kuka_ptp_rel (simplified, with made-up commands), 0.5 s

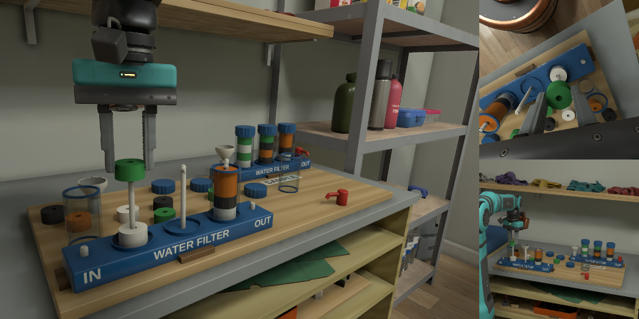R joints -2 -13 113 0 80 22, 519 18 158, 0 0 -100, 34 94 0, 35. Camera 144 185 267, 70 -67 -25, -68 -73 5

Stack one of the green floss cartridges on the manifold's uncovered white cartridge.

PTP_REL {A1 -0.07, A2 0.95, A3 5.29, A4 0.00, A5 -6.25, A6 0.06}
GRIP(28.8)
